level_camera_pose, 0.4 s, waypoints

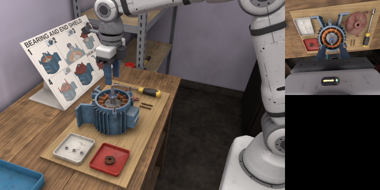R -80 386 645, 1 100 0, 35 0 94, 45. Camera 602, 3 57 82, 100 -5 0
R480597411501600500535500594045

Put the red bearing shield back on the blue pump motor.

R481593426501600499554500584056
